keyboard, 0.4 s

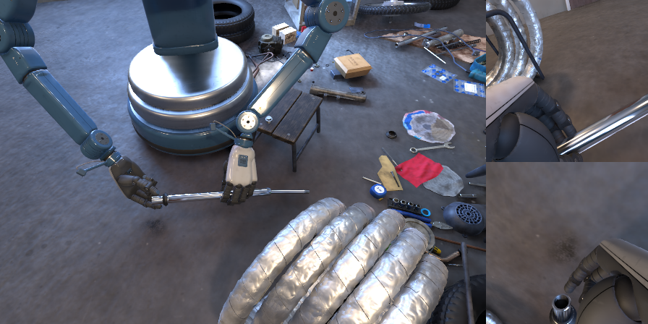R -333 883 578, 89 9 -44, -12 99 -2, 37, tips 21 26 176, 22 107 178, 9 62 105, -14 57 94, -30 56 84. L -92 908 610, -34 93 -11, -12 7 99, 23, tips 21 -43 176, 29 -88 178, 5 -87 178, -18 -86 172, -39 -85 155. Camera 1002, -2 77 64, 100 3 0

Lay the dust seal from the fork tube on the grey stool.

R> d12 f1 w2 L> x15
